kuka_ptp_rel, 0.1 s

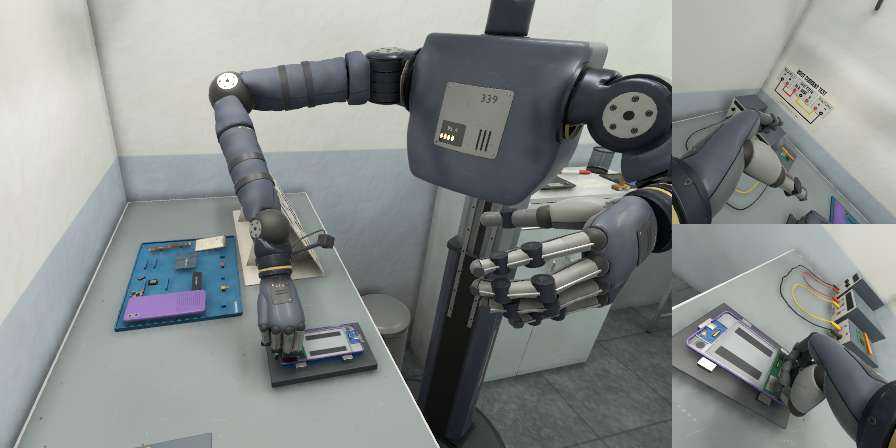R joints 81 41 -126 105 -137 18 -145, 449 -100 26, 1 1 -100, 48 87 1, 0, tips 18 39 103, 20 50 104, 7 43 72, -10 40 64, -21 39 57. L joints 2 44 13 139 58 -57 83, 469 201 383, 35 -88 -32, -93 -37 -1, 96, tips 15 12 123, 21 -106 124, 4 -106 125, -13 -107 122, -28 -104 102. Torso joints 811. Base. Camera 805 311 555, -67 -60 -45, -69 73 5

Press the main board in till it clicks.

R: PTP_REL {A1 0.58, A2 0.27, A3 -0.08, A4 0.68, A5 0.26, A6 0.31, A7 -0.03}
R: SET_middle({middle_x 0.0, middle_y 0.1, middle_z -1.3})
R: SET_ring({ring_x 0.0, ring_y -0.1, ring_z -1.0})
R: SET_little({little_x 0.5, little_y -1.0, little_z -1.3})
L: PTP_REL {A1 -0.13, A2 0.00, A3 0.15, A4 0.16, A5 0.02, A6 -0.03, A7 0.04}
